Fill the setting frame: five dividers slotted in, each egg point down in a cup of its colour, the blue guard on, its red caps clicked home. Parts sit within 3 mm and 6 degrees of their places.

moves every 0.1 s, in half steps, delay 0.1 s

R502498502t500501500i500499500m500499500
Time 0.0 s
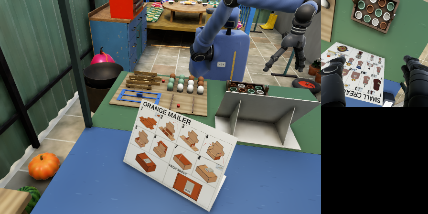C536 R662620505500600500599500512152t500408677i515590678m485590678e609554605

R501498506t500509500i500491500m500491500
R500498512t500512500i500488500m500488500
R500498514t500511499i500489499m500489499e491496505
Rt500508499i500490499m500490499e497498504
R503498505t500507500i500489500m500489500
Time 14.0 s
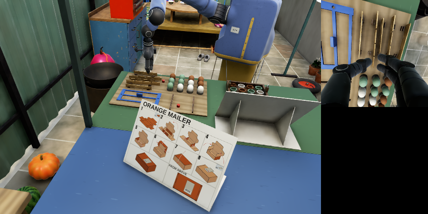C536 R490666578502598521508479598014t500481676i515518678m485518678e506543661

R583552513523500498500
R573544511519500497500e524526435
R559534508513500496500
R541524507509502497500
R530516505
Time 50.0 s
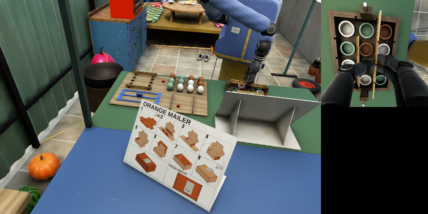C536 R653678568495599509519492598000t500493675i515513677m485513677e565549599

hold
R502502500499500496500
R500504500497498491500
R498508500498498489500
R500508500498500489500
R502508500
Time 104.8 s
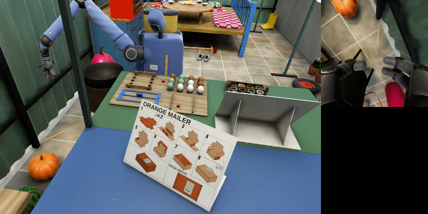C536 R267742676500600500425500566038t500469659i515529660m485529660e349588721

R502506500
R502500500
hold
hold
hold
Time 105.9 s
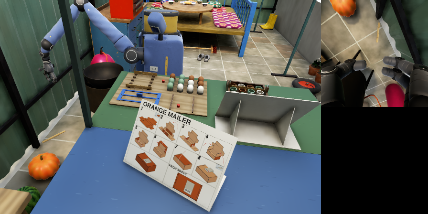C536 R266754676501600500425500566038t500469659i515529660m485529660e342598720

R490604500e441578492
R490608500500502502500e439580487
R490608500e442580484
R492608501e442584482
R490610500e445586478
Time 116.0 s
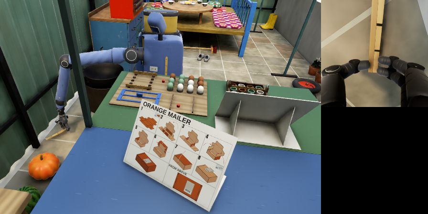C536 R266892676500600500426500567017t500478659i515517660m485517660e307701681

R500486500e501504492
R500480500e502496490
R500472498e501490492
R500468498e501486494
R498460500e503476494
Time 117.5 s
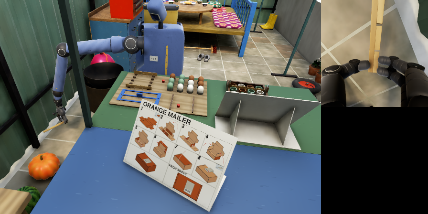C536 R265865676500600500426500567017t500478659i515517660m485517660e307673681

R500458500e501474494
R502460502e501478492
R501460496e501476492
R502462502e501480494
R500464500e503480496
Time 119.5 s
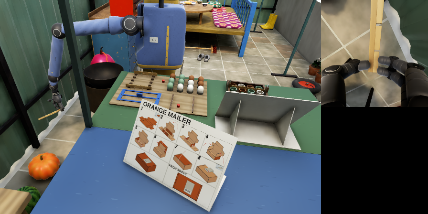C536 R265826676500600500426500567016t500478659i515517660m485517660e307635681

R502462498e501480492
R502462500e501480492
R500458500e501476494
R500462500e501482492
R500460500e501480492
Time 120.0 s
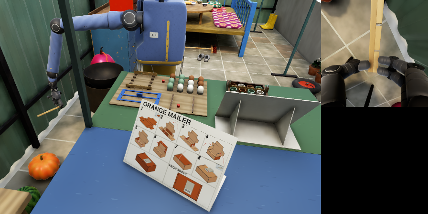C536 R265818676500600500426500567016t500478659i515517660m485517660e307627681

R502458500e501476494
R502458500e501476494
R502460500e501478494
R500462500e501482492
R500462500e501480492
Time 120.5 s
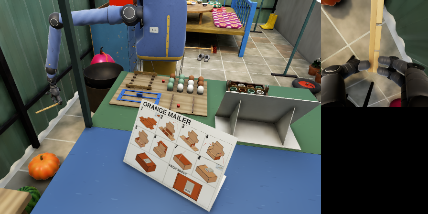C536 R265808676500600500426500567016t500478659i515517660m485517660e307618681

R502462502e503478494
R502458500e501476494
R501458504e501478492
R501460496e503476492
R502462502e504480490
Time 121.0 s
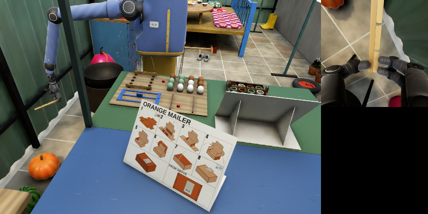C536 R265798676500600500426500567016t500478659i515517660m485517660e307606681

R502466502e504484489
R500472500e502492488
R500478500
R502486498e501502496
hold
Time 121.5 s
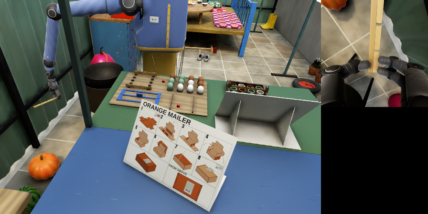C536 R266792676500600500426500567016t500478659i515517660m485517660e307602680

hold
hold
R511494484
R523492463
R537492440
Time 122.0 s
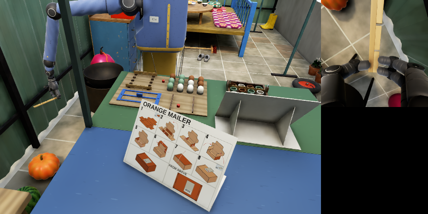C536 R267792673500600500426500567016t500478659i515517660m485517660e307600681

R546492423
R554494412
R557492405
R560492403
R562492403
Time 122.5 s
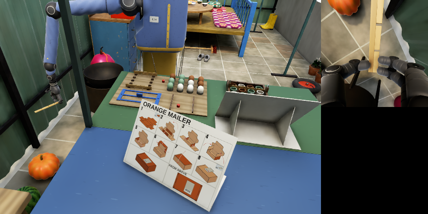C536 R281790650500600500426500567016t500478659i515517660m485517660e307599679

R560494403
R560492401
R560492401
R560492403
R560492403
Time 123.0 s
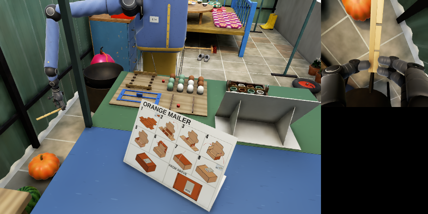C536 R295789627500600500426500567016t500478659i515517660m485517660e308602674

R557492405
R560492403
R560492403e514532446
R560492403e515534438
R558492401
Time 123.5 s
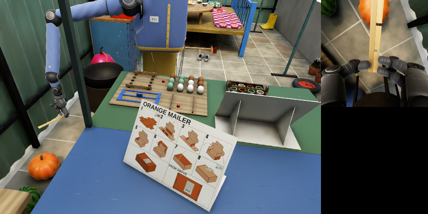C536 R311788601500600500425500567016t500478659i515517660m485517660e310609664

R560494403
R560490403
R560492403
R560492403
R560490403
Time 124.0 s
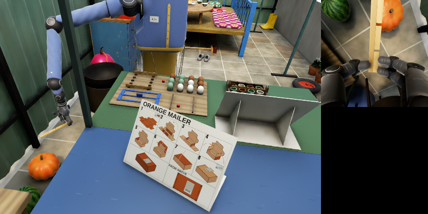C536 R328787573500600500425500567016t500478659i515517660m485517660e316618645

R562486403
R561482405
R561476407
R561464409
R562452415e530504436
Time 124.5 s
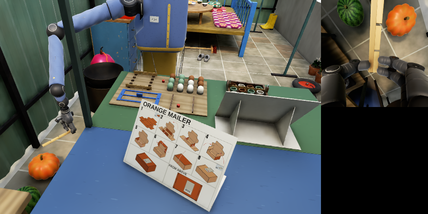C536 R344782549500600500425500567016t500478659i515517660m485517660e323624629

R560440423e527496440
R559430429
R553418440
R551408450
R545400461
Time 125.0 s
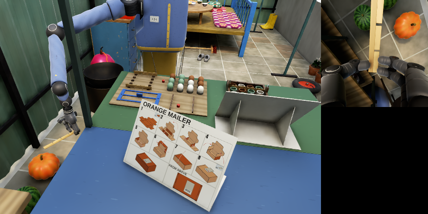C536 R357766532500600500425500567016t500478659i515517660m485517660e327621620

R541396473
R536390482
R532388489
R529386497e492458497
R526386501
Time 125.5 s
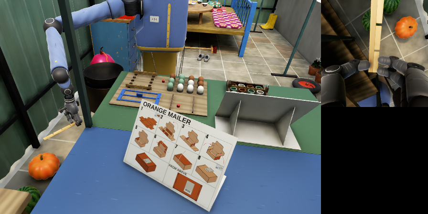C536 R367736527499600499425500567016t500478659i515517660m485517660e325610618

R524384504
R526386505
R525386506
R526388505
R522400504e499464494
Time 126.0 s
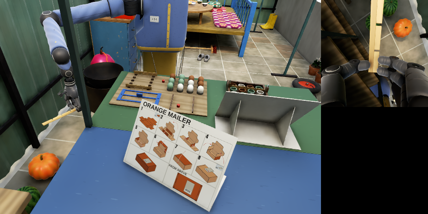C536 R372710527499600499425500567016t500478659i515517660m485517660e323601620

R520416503e499454494
R518424503e502446488
R516426503e502438490
R518426503e501432492
R517426505e503434494
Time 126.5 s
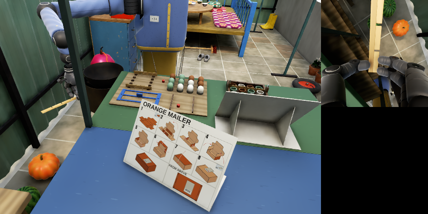C536 R376689528499600499425500567016t500478659i515517660m485517660e322588619

R517420505e505432495
R518420503e507430495
R518422503e509434495
R518422503e508436499
R516426503e511438498
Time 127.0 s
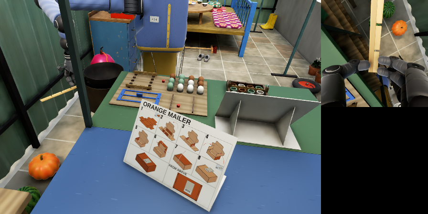C536 R380669529499600499425500567016t500478659i515517660m485517660e323570619

R513440504e508452499
R511456504e506464501
R506476501
R504488501
R502496502502502498500
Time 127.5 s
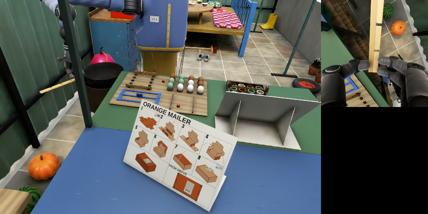C536 R383658529499600500425500567016t500478659i515517660m485517660e325558619

hold
R502496502500500500500
hold
B499503499
B497509497
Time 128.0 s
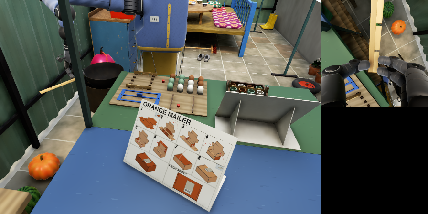C536 R383658529500600501426499567016t500478659i515517660m485517660e326558619

B496516494
B494523491
Ri500493496m500497500 B492529489
B490536487
B489542484
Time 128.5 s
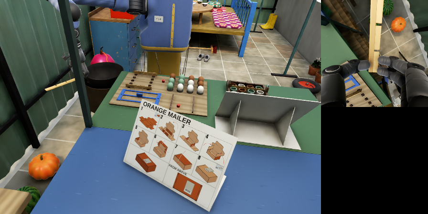C536 R390658537500600501428500569016t500478659i515517660m485517661e336558628

B488547482
B486552480
B485557478
B484561477
B483565476
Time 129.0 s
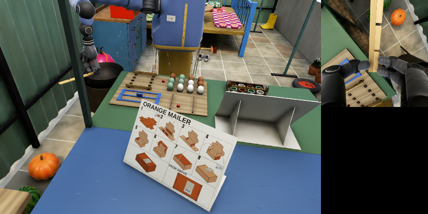C536 R406658553500600501433500575016t500478659i515517660m485517661e359558648

B483568474
B482570473
R502498500 B482572473
B481574473
B481574472
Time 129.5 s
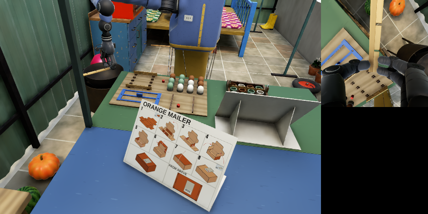C536 R426658569500600501440500580016t500478659i515517660m485517661e384558666

B481573472
B482572472
B482571473
B482569474
B483567475
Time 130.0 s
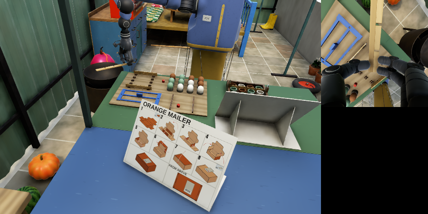C536 R451658587500600501448500586016t500478659i515517660m485517661e419558687

B484563476
B485559478
B485554480
B487550481
B488544483
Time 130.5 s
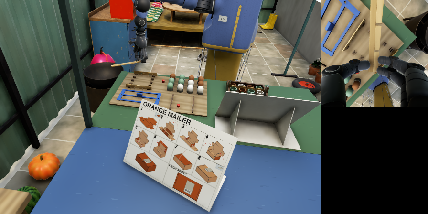C536 R473658599500600501455499590016t500478659i515517660m485517661e451558702

B490538485
B491532488
B493526490
B495519493
B497512495
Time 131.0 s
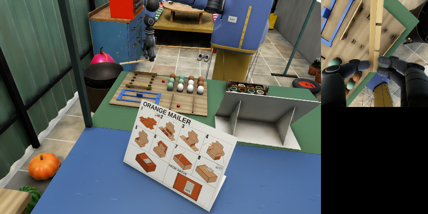C536 R486658605500600501460499592016t500478659i515517660m485517661e470558710

hold
hold
hold
R523496498500498500500e503486492
R546496492500496500500i500494496m500497498e507470483
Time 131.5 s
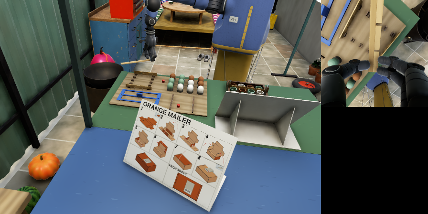C536 R488659606501600501460500592016t500478659i515517660m485517661e473557711

R570496486500490502500e513452472
R588500483500484500500e513460464
R603500482500480500500e510478457
R611502479500478500500e509486447
R616504478500476500500e510488443
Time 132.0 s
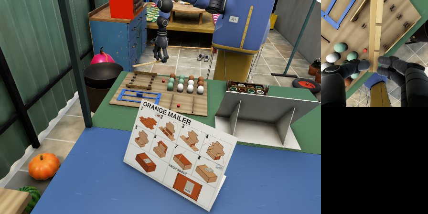C536 R511659602499600501447499585016t500478659i515517660m485517661e477548700

R618502478500476498500e516488434
R618502478500478498500e518486432
R618502478498478498500e523488427
R618502478498476498500e526490423
R616502478500476498500e528490420
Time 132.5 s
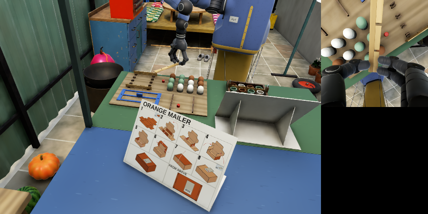C536 R541661596499600500431499572016t500478659i515517660m485517661e483543680

R616502476500478498500e531492418
R618504478498478498500e537494415
R618504478498476498500e542494414
R618504478500476498500e546494411
R616504478500478500500e550498409
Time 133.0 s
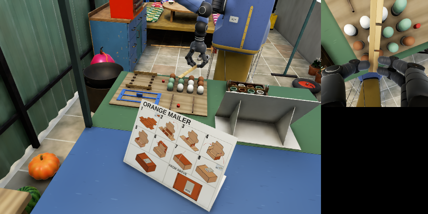C536 R571662590499600501417499556016t500478659i515517660m485517661e495539656

R616506478498478500500e554498412
R616508478498478498500e560500413
R616506478500478498500
R616508478500478498500
R616510478498476498500
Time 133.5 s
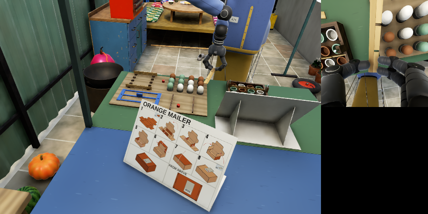C536 R601665584499600501408499538016t500478659i515517659m485517661e513538631

R613510479498476500500e577506420
R609510481498478500500e580504425
R598510483500482498500i500495498e570508437
R582508486500486498500
R559506488
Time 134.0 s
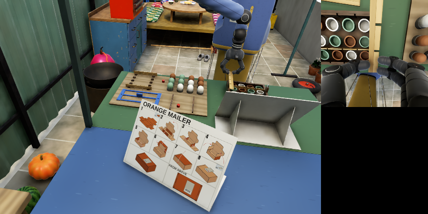C536 R625668580500600501402499522016t500478659i515517660m485517661e531538615

R542504493
R523500496498500500500
R510498500
hold
hold
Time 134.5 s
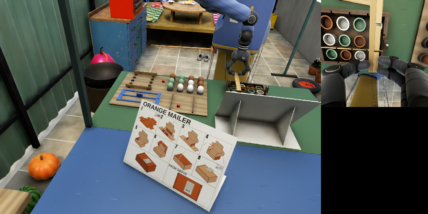C536 R632669579500600500402500520016t500478659i515517660m485517661e538540609

hold
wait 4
R504500501
R506500501
hold
hold
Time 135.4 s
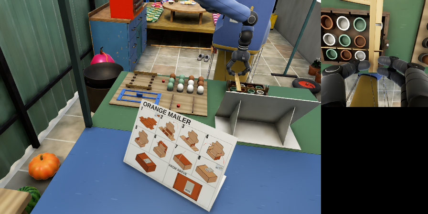C536 R633669578500600500402500520016t500478659i515517660m485517661e538540609

hold
R497504504
R491514506
R488526508
R491536506
R497546504
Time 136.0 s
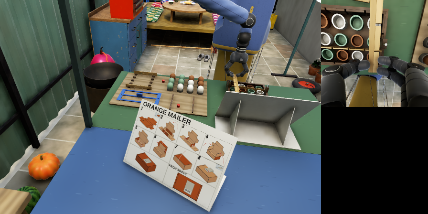C536 R630673580500600500402500520016t500478659i515517660m485517661e537542609

R502550502500502500500
R504544501e502532488
R502534500
R502526502
R502518502
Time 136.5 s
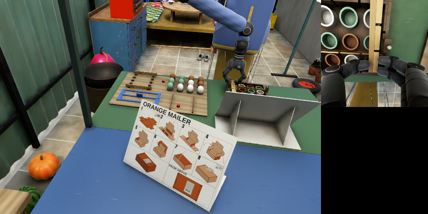C536 R630685580500600500402500521016t500478659i515517660m485517661e537550606

hold
R502500500
hold
hold
Rt500505497i500497499
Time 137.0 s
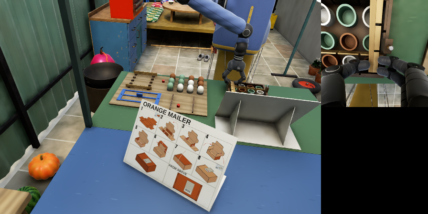C536 R630686580500600500402500521016t500478659i515517660m485517660e537552605

Rt500502499i500499500m500499500
Rt500499500i500501500m500501500
Rt500498500i500502500m500502500
Rt500496500i500504500m500504500
Rt500495500i500505500m500505500
Rt500494500i500509500m500511500
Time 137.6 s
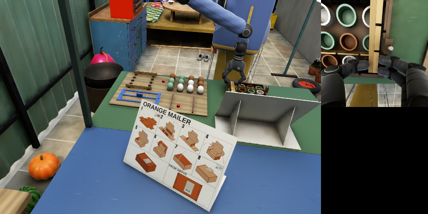C536 R630686580500600500402500521021t500475659i515519660m485519660e537552605

Rt500496499m500511499
Rm500507500
Rm500502500
Rm500499500
hold
Rt500501500m500499500
R502496500
R502492500
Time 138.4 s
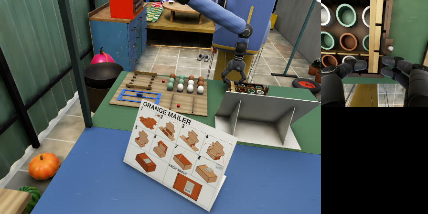C536 R630686580500600500402500521035t500471658i515527660m485528660e537552605

R504484501
R504474503
R502460502
R502450500
R502442500
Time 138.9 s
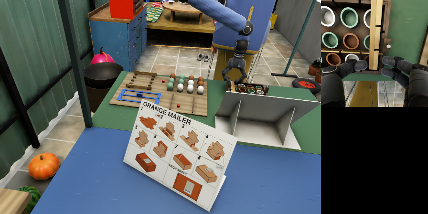C536 R630680580500600500402500521034t500471658i515527660m485528660e536547607

R504438501
R504438501e499456518
R504444501
R504456501
R502470500
